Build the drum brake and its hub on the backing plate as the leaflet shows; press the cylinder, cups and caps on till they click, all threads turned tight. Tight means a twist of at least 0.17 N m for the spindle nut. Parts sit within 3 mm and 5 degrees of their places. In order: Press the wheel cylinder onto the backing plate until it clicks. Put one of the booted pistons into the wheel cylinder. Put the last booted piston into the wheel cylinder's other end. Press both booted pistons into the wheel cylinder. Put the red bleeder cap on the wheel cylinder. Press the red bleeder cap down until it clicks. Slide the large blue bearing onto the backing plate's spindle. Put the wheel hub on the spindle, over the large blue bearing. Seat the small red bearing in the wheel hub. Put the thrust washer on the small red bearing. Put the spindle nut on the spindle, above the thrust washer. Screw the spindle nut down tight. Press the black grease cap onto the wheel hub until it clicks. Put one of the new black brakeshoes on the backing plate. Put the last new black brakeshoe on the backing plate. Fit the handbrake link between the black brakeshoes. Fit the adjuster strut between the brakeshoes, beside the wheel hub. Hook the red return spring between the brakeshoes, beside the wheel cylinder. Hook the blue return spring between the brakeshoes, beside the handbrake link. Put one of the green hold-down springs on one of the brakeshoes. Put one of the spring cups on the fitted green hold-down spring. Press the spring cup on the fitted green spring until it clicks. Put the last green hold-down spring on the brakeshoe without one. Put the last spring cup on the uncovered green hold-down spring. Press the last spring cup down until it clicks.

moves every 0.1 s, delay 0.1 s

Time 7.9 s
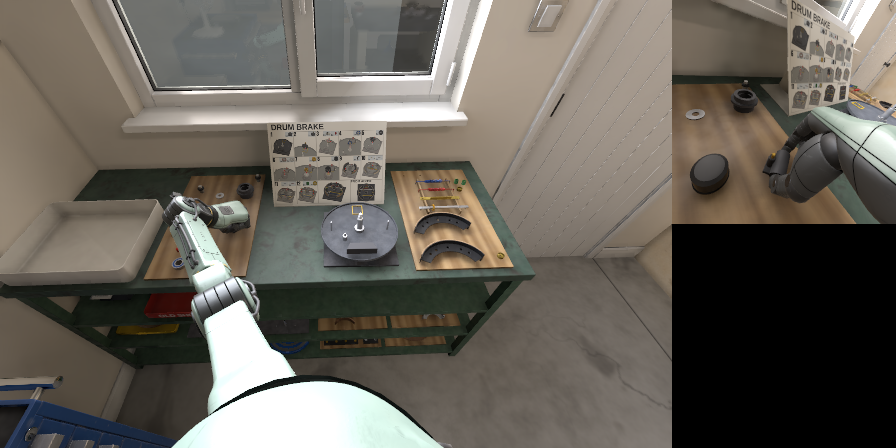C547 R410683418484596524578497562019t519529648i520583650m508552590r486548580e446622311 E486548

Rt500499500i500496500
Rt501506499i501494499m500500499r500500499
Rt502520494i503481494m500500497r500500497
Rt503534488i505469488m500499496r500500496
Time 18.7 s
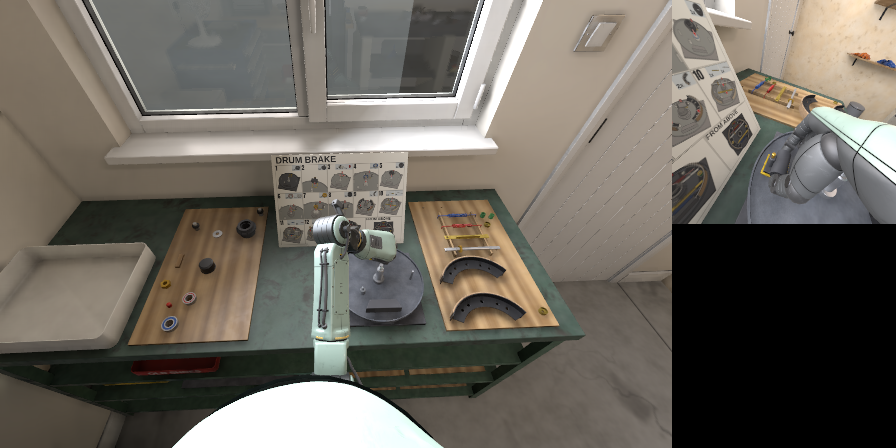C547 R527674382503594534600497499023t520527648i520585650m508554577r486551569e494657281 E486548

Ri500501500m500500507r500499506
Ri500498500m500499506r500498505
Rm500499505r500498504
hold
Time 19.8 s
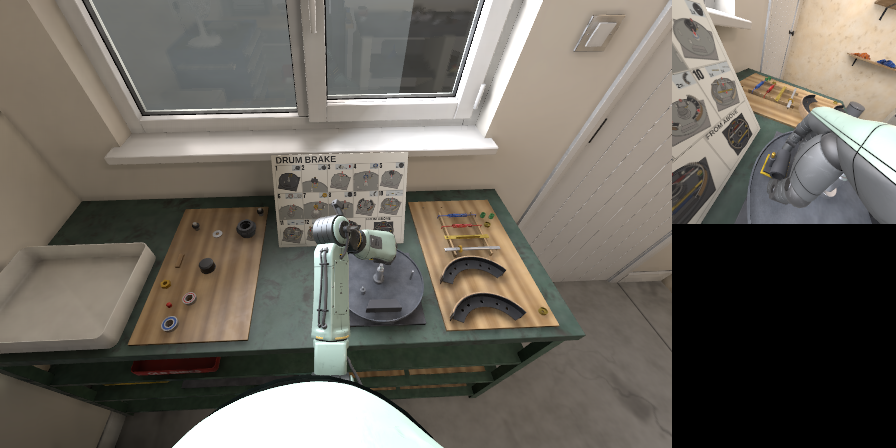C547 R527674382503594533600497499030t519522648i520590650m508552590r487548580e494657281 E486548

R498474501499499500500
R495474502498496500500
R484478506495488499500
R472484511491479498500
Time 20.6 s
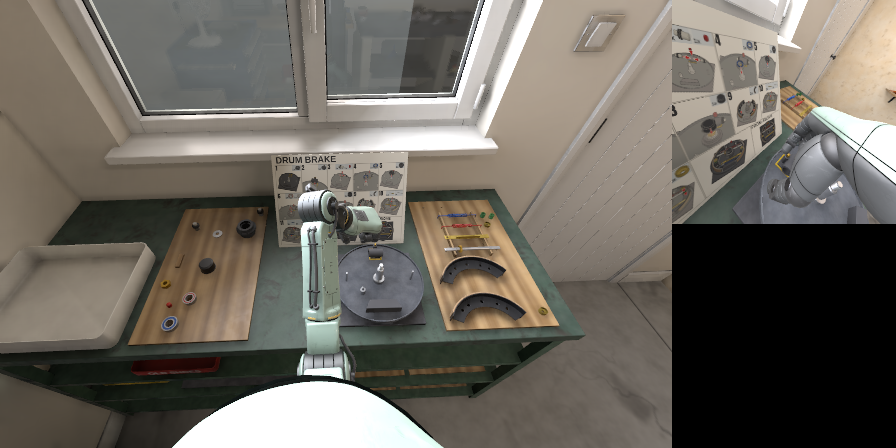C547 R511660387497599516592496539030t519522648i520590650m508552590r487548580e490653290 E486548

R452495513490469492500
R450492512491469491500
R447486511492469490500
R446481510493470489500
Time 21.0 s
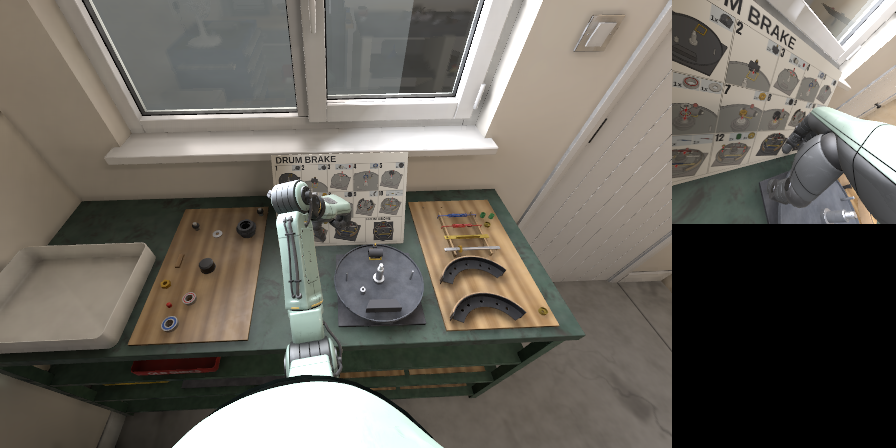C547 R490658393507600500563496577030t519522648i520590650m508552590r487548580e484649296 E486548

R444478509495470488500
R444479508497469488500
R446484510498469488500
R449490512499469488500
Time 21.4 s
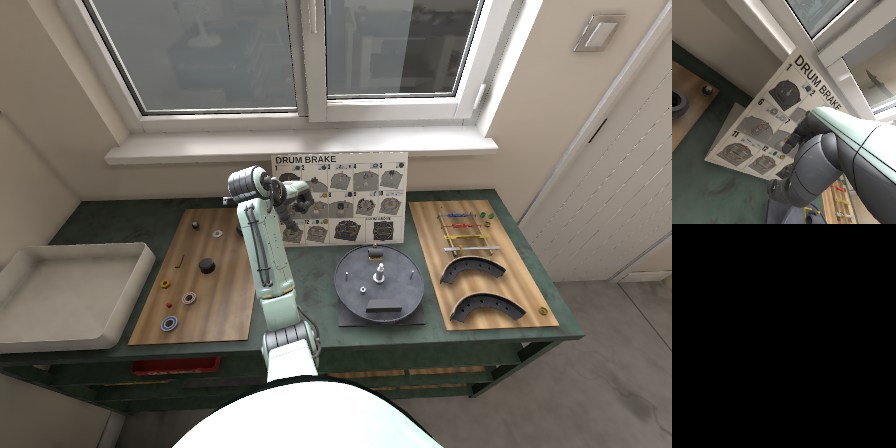C547 R467650397526597499521495598030t519522648i520590650m508552590r487548580e473644301 E486548

R453498516501469487500
R456506520503470488500
R460516523505470489500
R465525527506469489500
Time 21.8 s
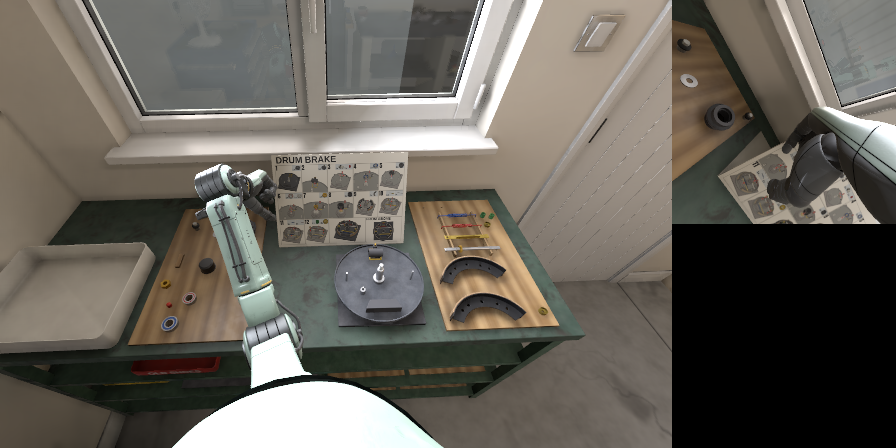C547 R446648405542589515473496596030t519522648i520590650m508552590r487548580e465641302 E486548

R471535531507469490500
R475541533509471491500
R480543532509474493500
R484539529508477495500
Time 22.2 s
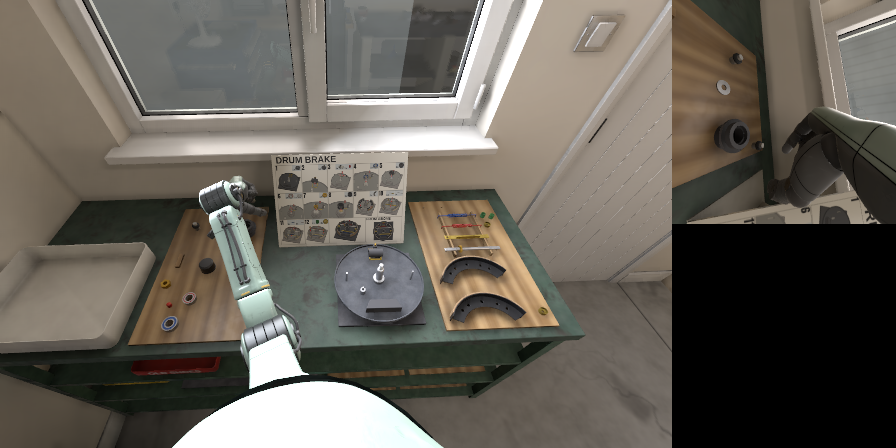C547 R432661419544579543433496574030t519522648i520590650m508552590r486548580e465641301 E486548

R489530523507482497500
R494521515506487499500
R498511508503493500500
hold
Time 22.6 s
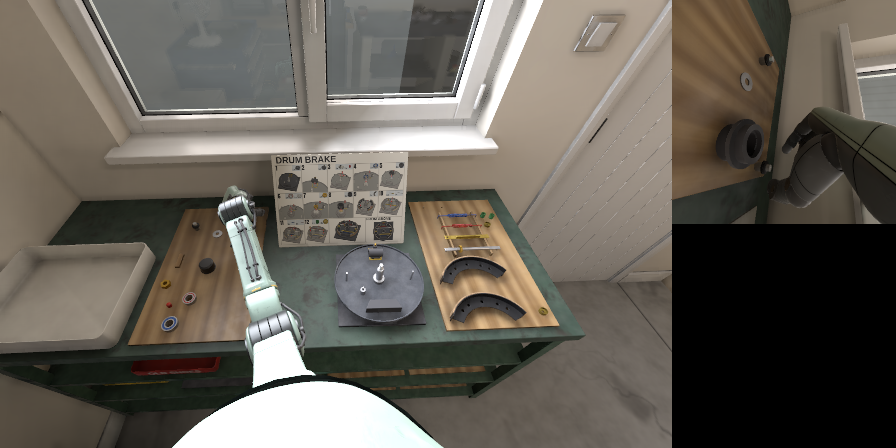C547 R425673430534571561415496553030t519522648i520590650m508552590r486548580e467640303 E486548

hold
R501501500
R501502501i500499500
R502507502t500504500i500496500
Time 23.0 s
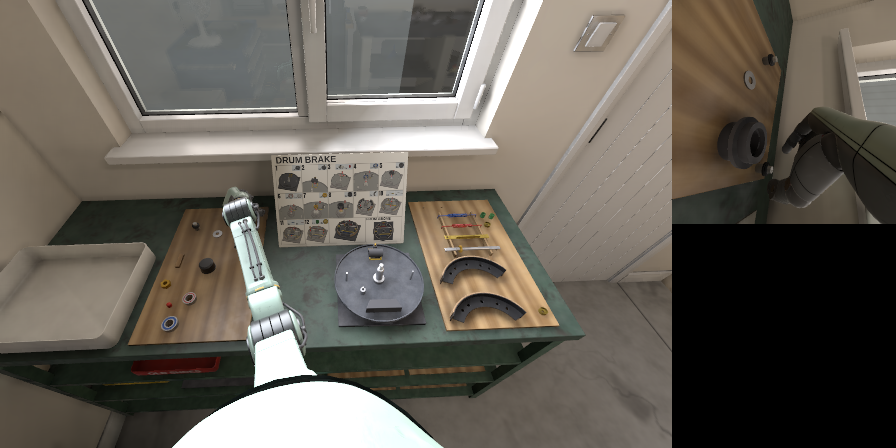C547 R425674431533571563414495551030t519522648i520590650m508552590r486548580e468640304 E486548

R503513505
R504514507i500496500
R504512507t500503500i500496500
R504510506i500496500
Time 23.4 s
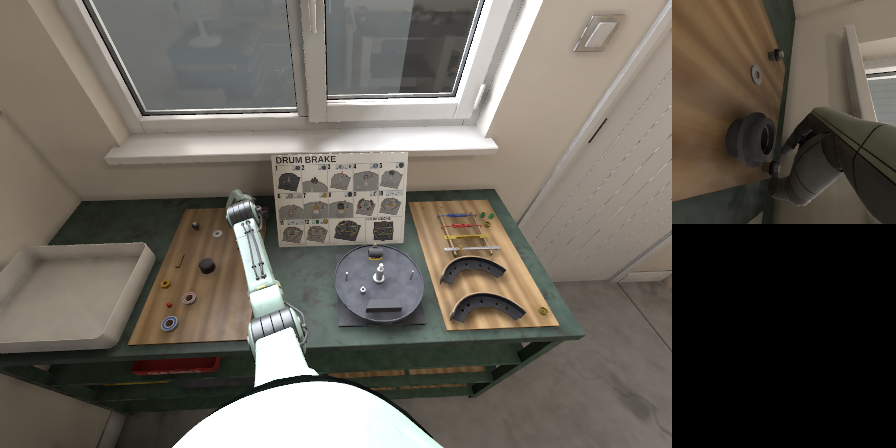C547 R426679433533571562414495551025t519525648i520586650m508552590r486548580e468639305 E486548

R504508505t500503500
R502504503t500499500i499500500
R501501501t501508499i501492498m500500499r500501499
Rt500500501i500499500m499500500r500501500
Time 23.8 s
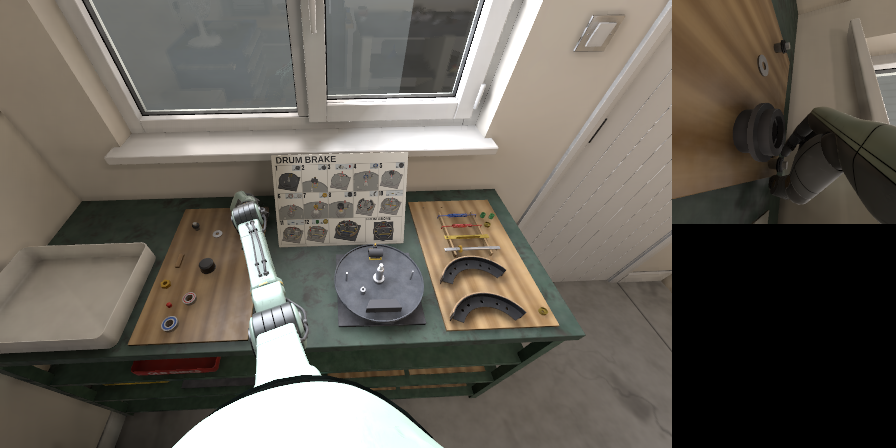C547 R428682435533571562414495551021t519527648i520583650m508552590r487548580e468638307 E486548

Rt500500501i500499500
Rt500509498i501491498m500500498r500500498
R499499500t500503500i500500501m500500501r500499500
Rt500504500i500499501m500500501
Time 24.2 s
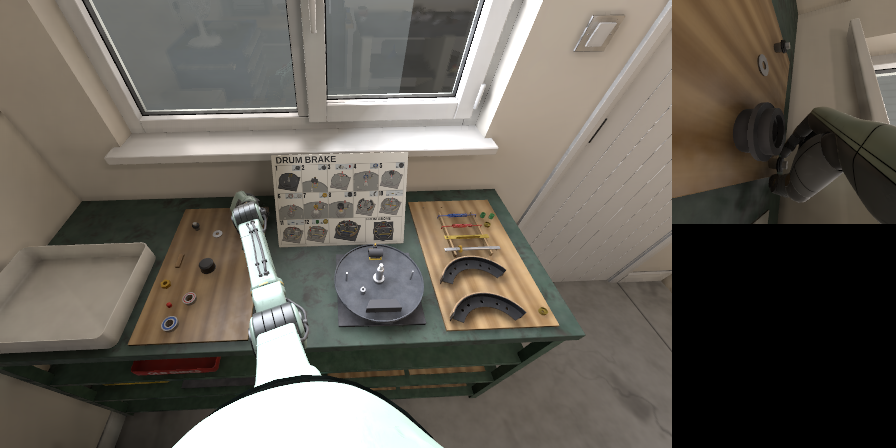C547 R428682435533571563414495551015t520531648i521578649m508552589r486549579e468638307 E486548

Rt500502500i500500501r500500501
Rt502519495i503482494m500500497r500501498
Rt500499500i500499500m500501500r500500501
Rt500503499i500496499r500500501
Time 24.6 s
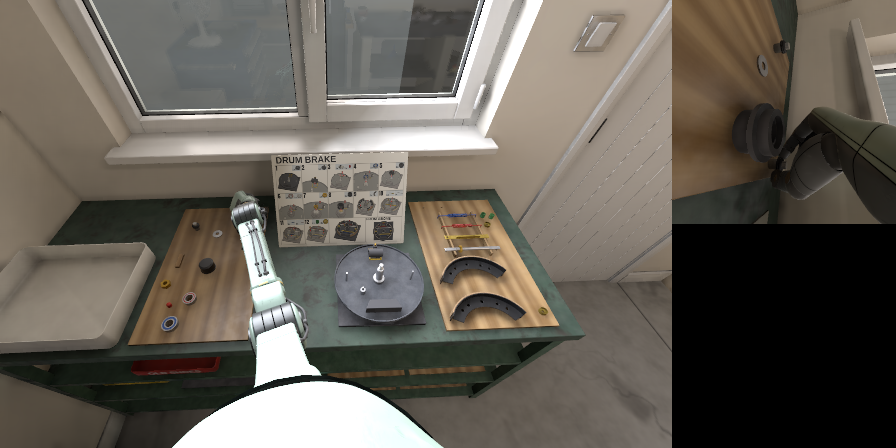C547 R428682435533571563414495551007t520537648i521575649m508552589r486549579e468638307 E486548

Rt501517495i502483495m500500498r500500498
Rt503531488i505470487m500500496
R500498500t504534487i506468486r500500496
R500492499i503467485m500500496r500500497
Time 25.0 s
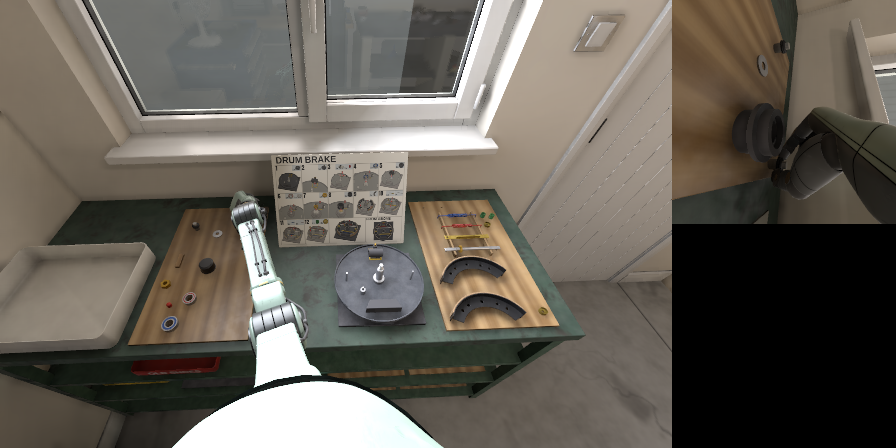C547 R428682435533571563414495551006t519538647i524574649m508553586r486549577e468638307 E486548

R500484499t508532487m500500496r500500497
R501476498499500501500m500500496r500500497
R502471495498501501500t510533486m500500496r500501497
R505464488494505503500
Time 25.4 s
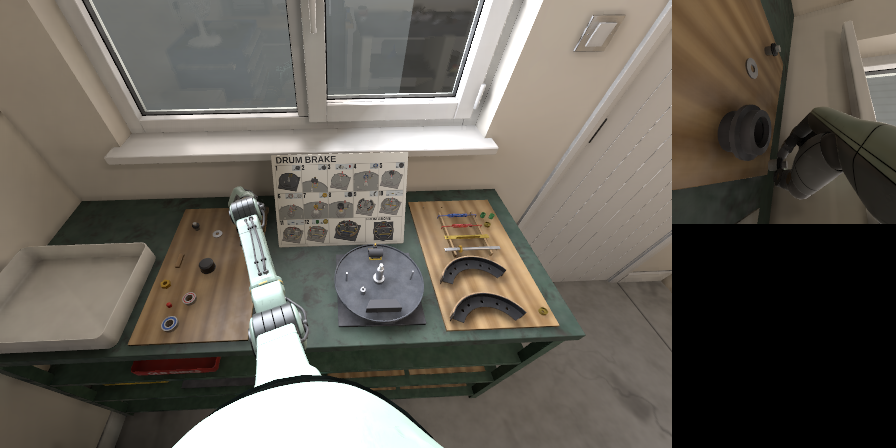C547 R428676434532571562414495551005t517539647i524573649m508553581r487549573e469638306 E486548

R507458481490508506500m500500497r500501497
R510453474487510509500m500501497r500501497
R514452469485512511500
R520453468484514513500t508533486r500501498
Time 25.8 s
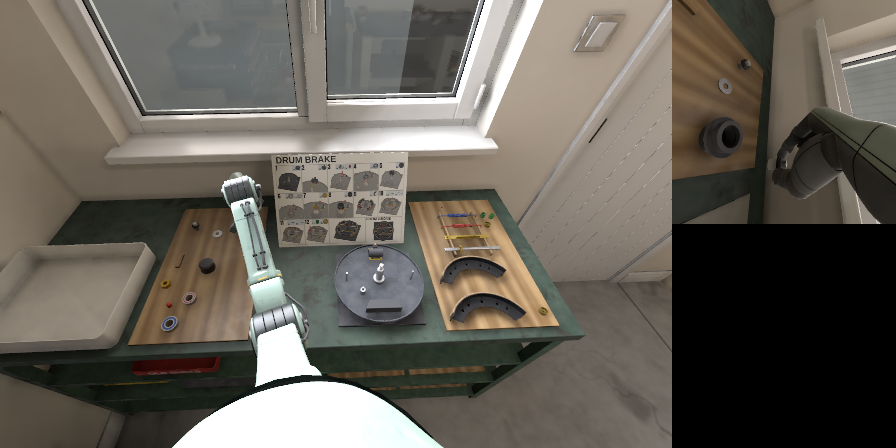C547 R431658426531581549420494560006t519539647i524574649m508553577r486550570e469638307 E486548

R527455470482515514500
R538459474481517517500
R547464479482518520500
R556471485483517521500
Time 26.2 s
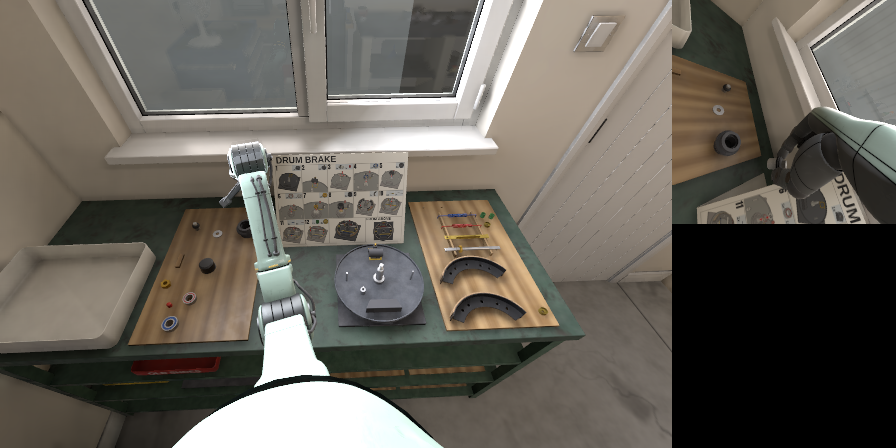C547 R442640412519596522436495577006t520538648i524574649m508554576r486551568e474635312 E486548

R562478489484517521500
R564482492486517522500
R565485493488517523500t508533486r500501500
R566491491490516523500
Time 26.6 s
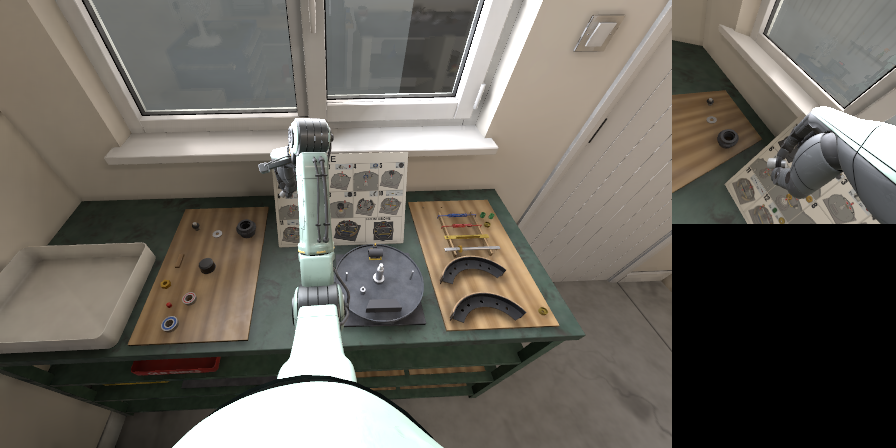C547 R466629405489599499459496591006t520538648i524574649m508554576r486551568e491633317 E486548

R566497489492515522500
R565504488493513520500
R563512488495512518500
R559521487497510515500
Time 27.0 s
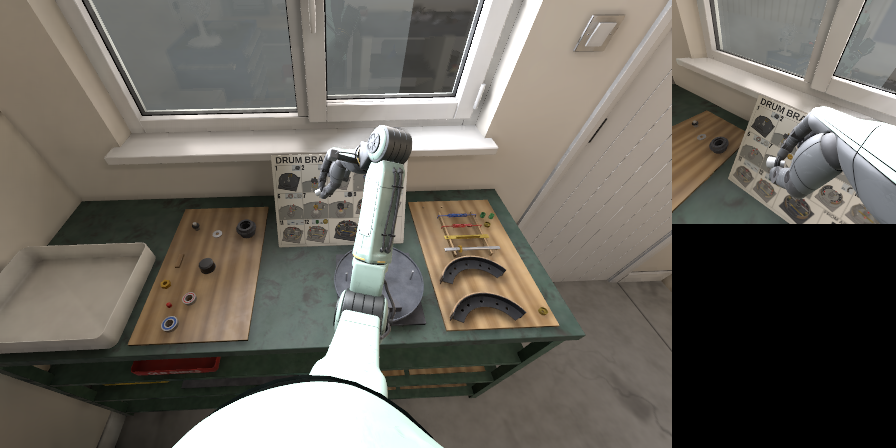C547 R493627400456590494482498598006t524538648i524574649m508554576r486552568e512635312 E486548

R556528486498508512500
R551535486499507509500
R547540487499505507500
R543544487499503505500
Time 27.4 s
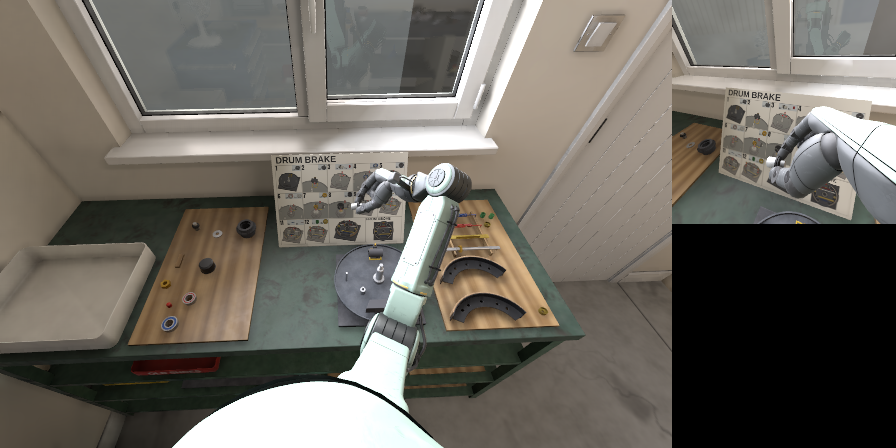C547 R517638394439579498496499600006t524538648i524574649m508554576r486552568e523641300 E486548

R541545487500503504500
R541546487500503503500
R540545487500503503500
R532542487500502503500
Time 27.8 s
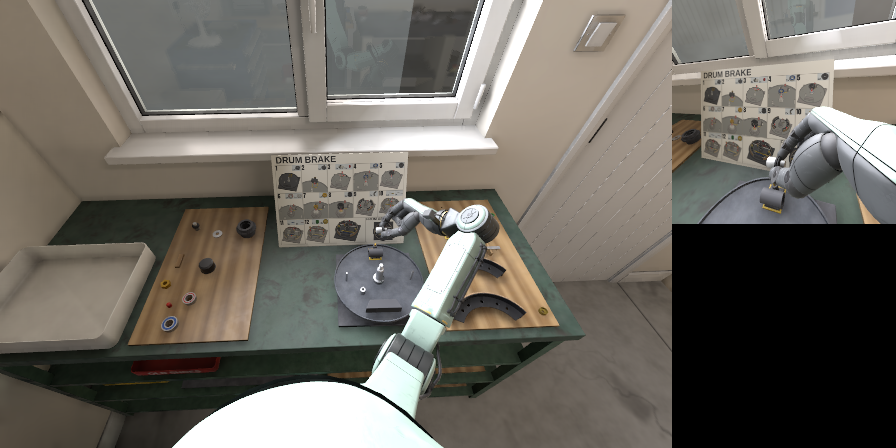C547 R536658388433574501500499600006t524538648i524574649m508554576r486552568e529645292 E486548

R521538488500502502500
R502525492
R485511496
R485502498
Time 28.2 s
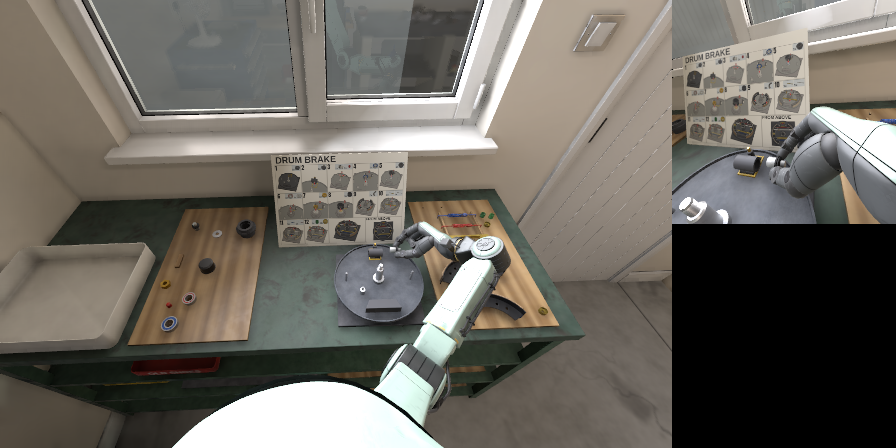C547 R544673384430571503503499600006t524538648i524574649m508554576r486552568e531646287 E486548

hold
hold
Rt503534486
hold
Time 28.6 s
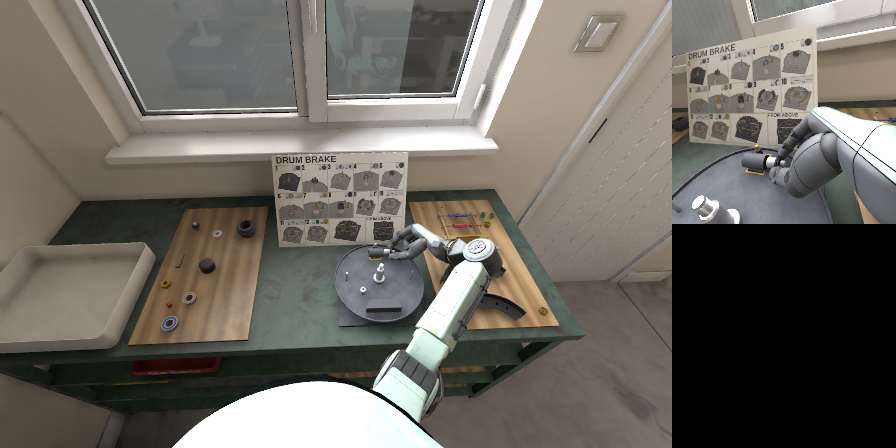C547 R541674383430572503503499600006t524538648i524574649m508554576r486552568e529648286 E486548

R498500501
R498500501500498500500
R499500500500497499500
R499500500500497499500
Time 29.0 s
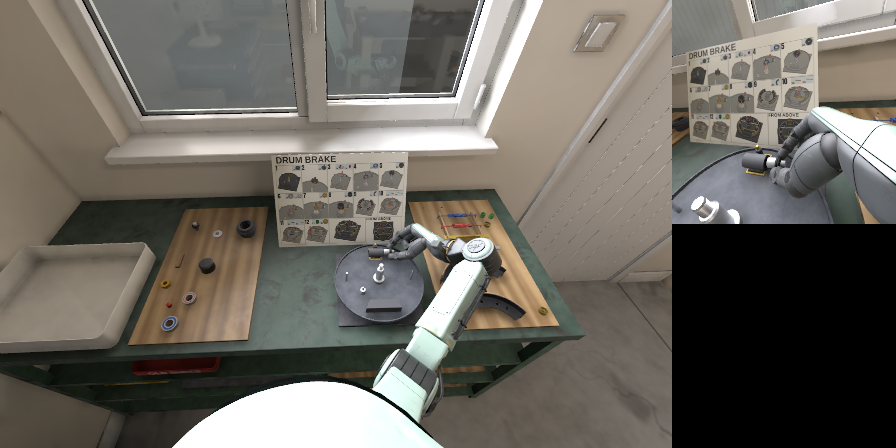C547 R540674383430572502502499600006t523538648i524574649m508554576r486552568e529648286 E486548

R497501500500498499500
R496500500
R498500500500499500500
hold
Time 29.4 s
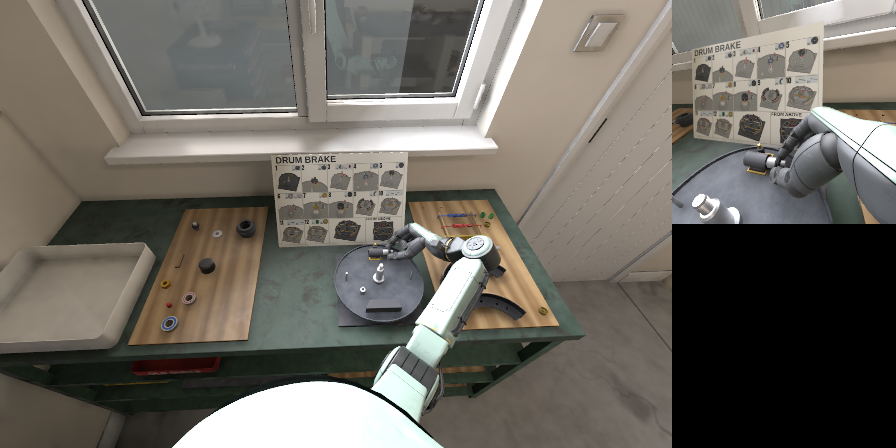C547 R539674383431573500499499600006t523538648i524574649m508554576r486552568e529647287 E486548

hold
hold
R497500499500501500500
R494500499500502500500
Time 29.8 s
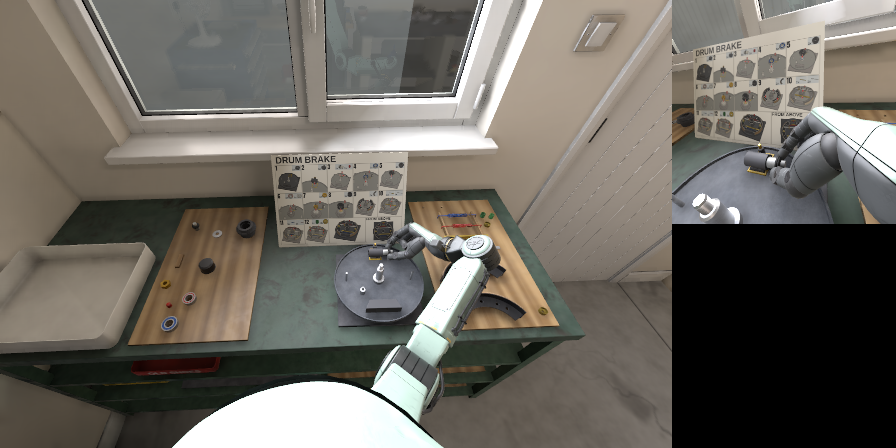C547 R539674383431572499498499600006t523538648i524574649m508554576r486552568e529647287 E486548

R493501500
R492501500
R491500499500500501500
R490501499
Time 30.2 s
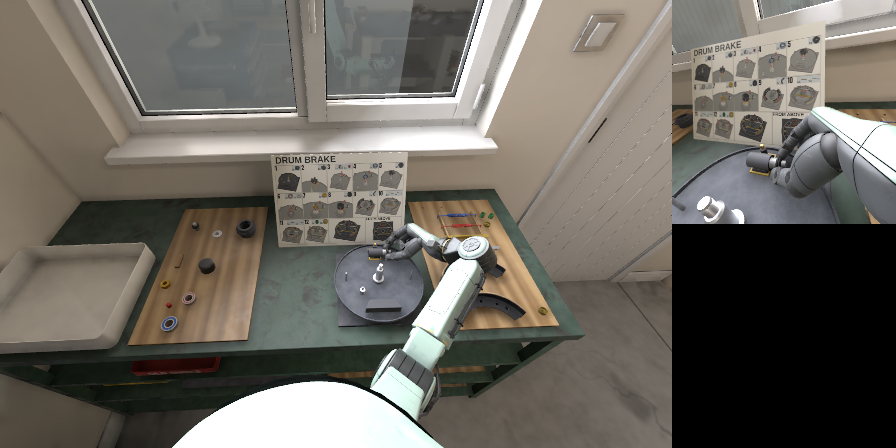C547 R537675383431573501500499600006t521538648i524574649m508554576r486552568e528648286 E486548

hold
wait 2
Rt504517494i501483494
Rt501500500i500499500
Rt500499500i500501500
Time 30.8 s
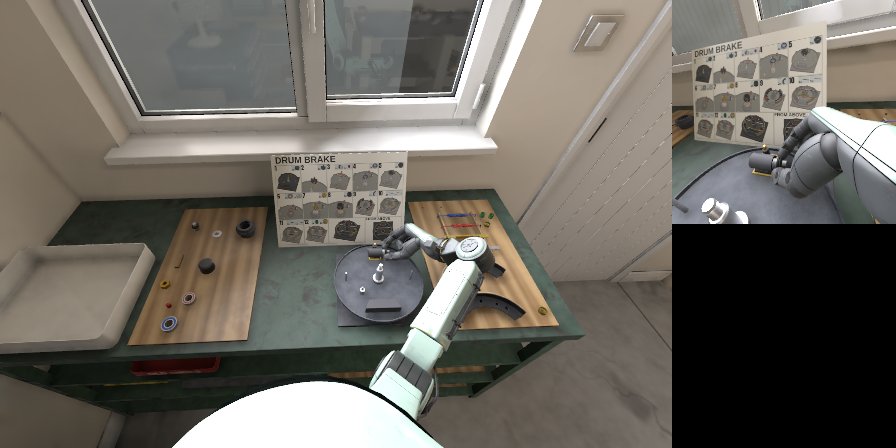C547 R536674383431572501501499600006t520539647i523574649m508554576r486552568e527649285 E486548

hold
Rt500499500
Ri501500500
Rt500495500i500504500m500500501r500500501
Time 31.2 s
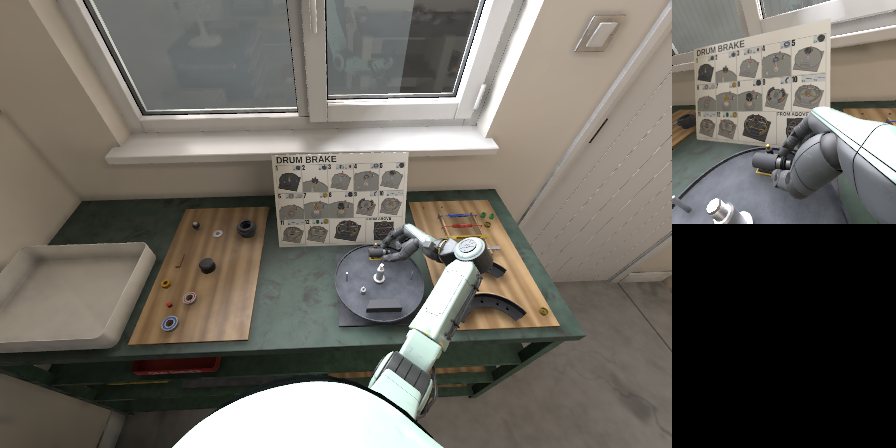C547 R535675383431572501500499600009t520536648i523577650m508554576r486552568e527649285 E486548

R500499500t500493500i498506500m500499506r500498505
Rt500495501i497507500m500500507r500499506
R500500500i497502500m500500507r500499506
Rm500500507r500499506
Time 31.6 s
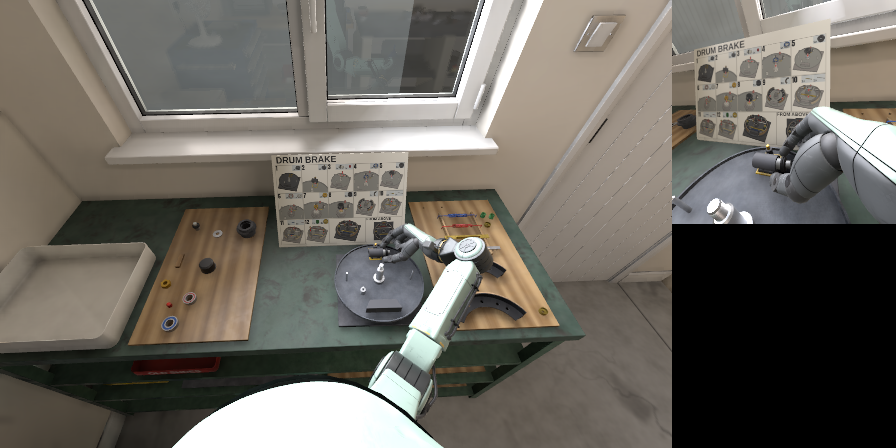C547 R535675383431572501500499600018t519530648i522582650m508553581r486550572e527649285 E486548

Rm500500503r500498505
Rm500500503r500498504
Rm500500502r500499502
hold
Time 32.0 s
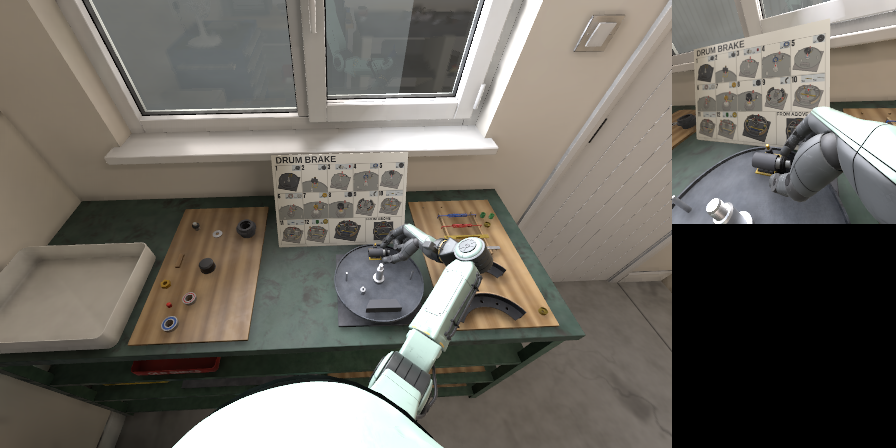C547 R535675383430572501500499600018t519530649i520583650m508553587r487548579e527649285 E486548

R502495500m500500502
R507486500
R508477501
R505472501
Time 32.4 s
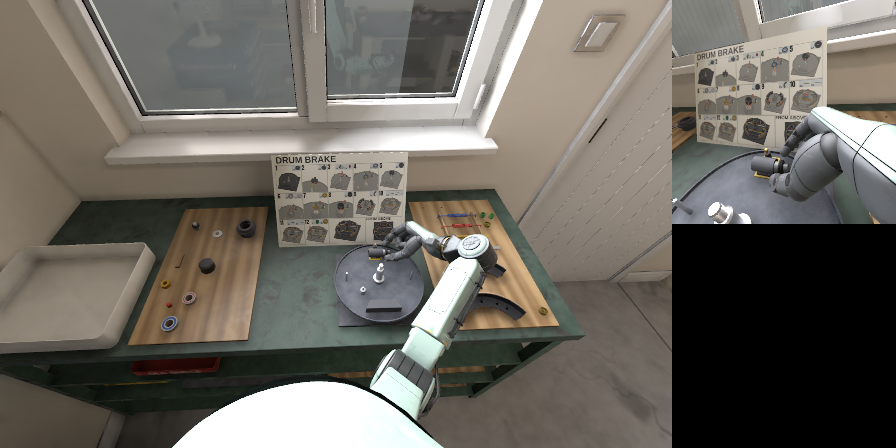C547 R537671383431572501500499600018t519530649i520583650m508553589r487548579e528649286 E486548

R489473504
R465478507
R446485508
R439487509500500501500
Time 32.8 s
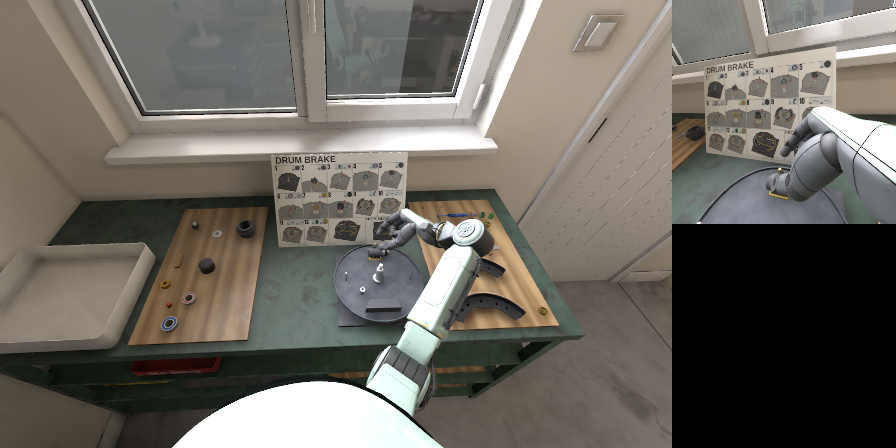C547 R528660385431572501500499600018t519530649i520583650m508553590r487548579e526648288 E486548

R438488510
R439488509500500502500
R439487509500501503500
R439486509500501503500
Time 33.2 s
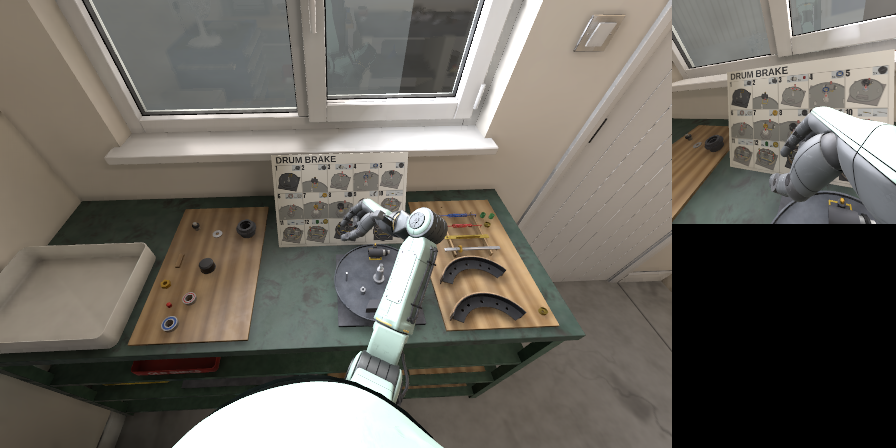C547 R501655390430571501500500600018t519530649i520583650m508553590r487548579e514652287 E486548

R439485509500501503500
R439485509500501503500
R439485508500501504500
R440486508500501504500
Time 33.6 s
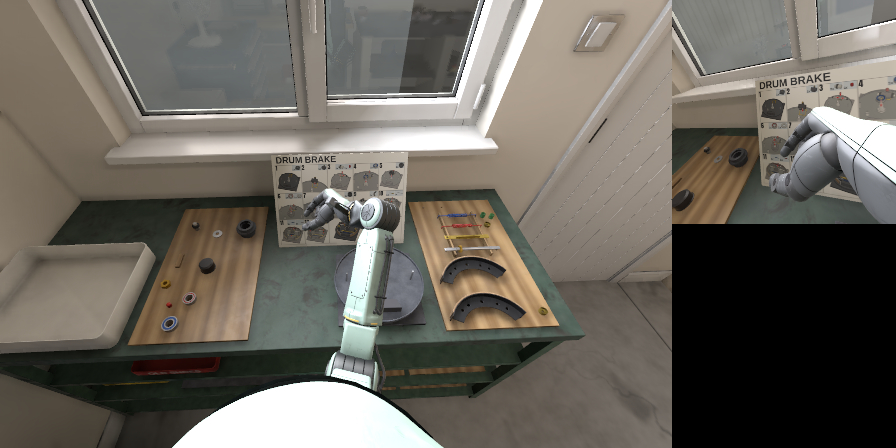C547 R473648394427568501502500600018t519530649i520583650m508553590r487548579e504653288 E486548

R440488509500501504500
R438492511501501504500
R438499512501502503500
R439505513500502503500
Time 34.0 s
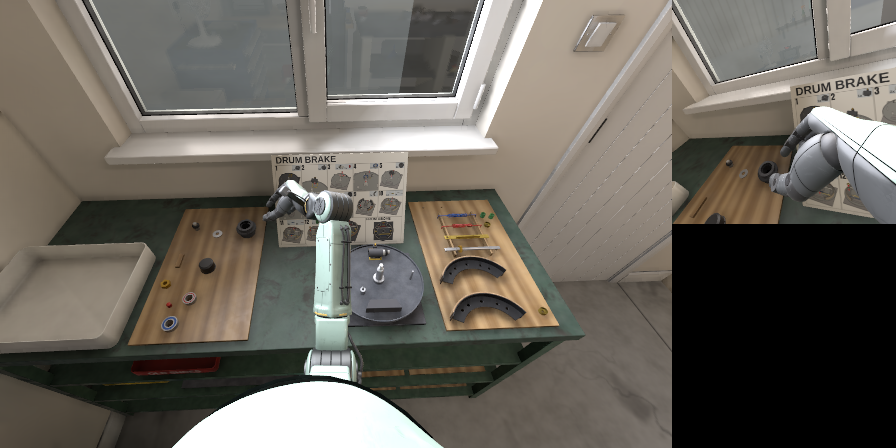C547 R446644398423564502503500600018t519530649i520583650m508553590r487548579e494652291 E486548

R441512514500501503500
R442519516501501503500
R445526517501501503500
R448532517500502502500
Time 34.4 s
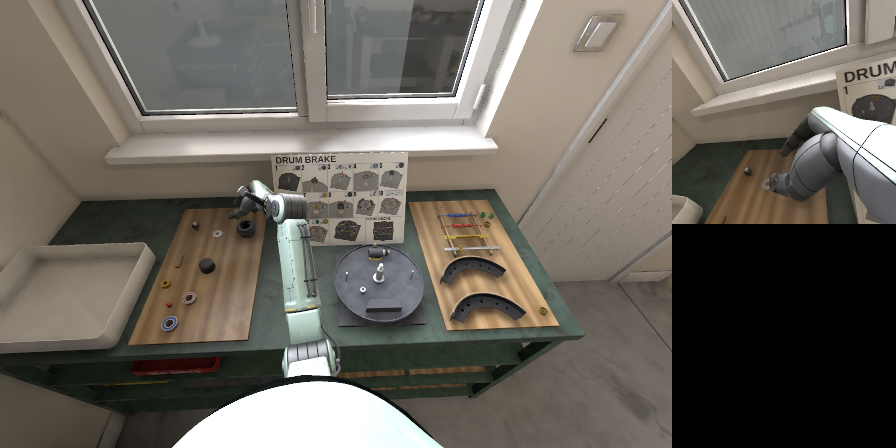C547 R420650405421561503504500600018t519530649i520583650m508553590r487548579e484650294 E486548

R453536517500502502500
R457538517
R462539517501501501500
R467536515
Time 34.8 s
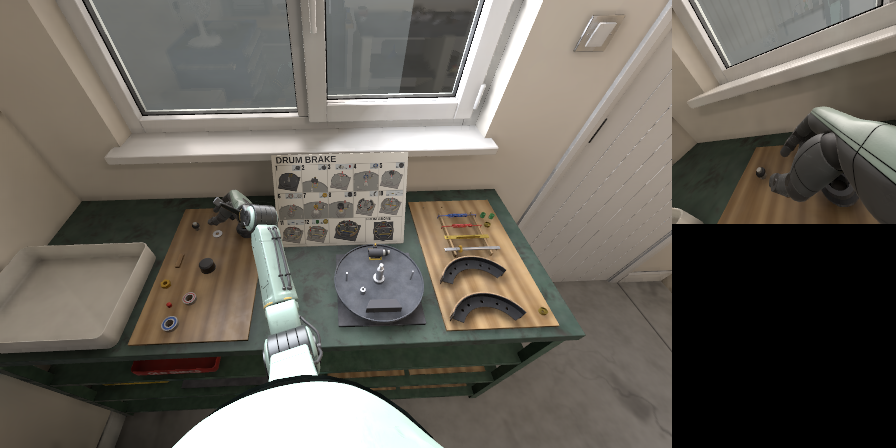C547 R399665412419559503505501600018t519530649i520583650m508553590r487548579e475646298 E486548

R471532513500502501500
R477526511
R484520508
R493511505501501500500
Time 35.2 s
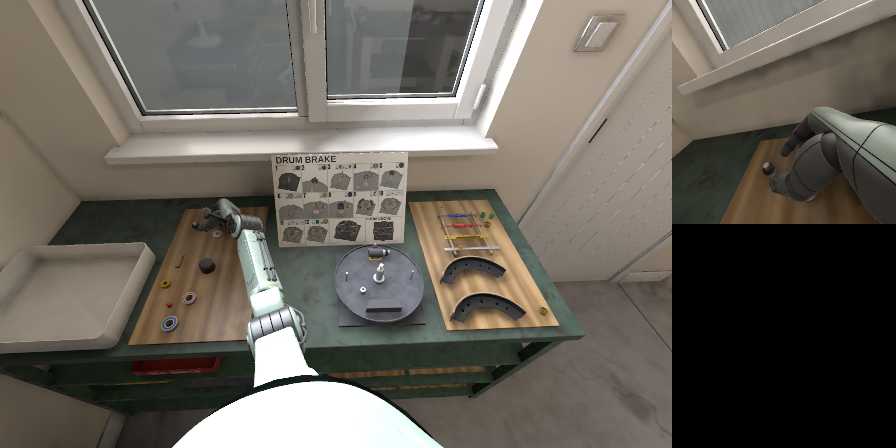C547 R386678417418557504506501600018t519530649i520583650m508553590r487548579e468639305 E486548

hold
hold
hold
hold
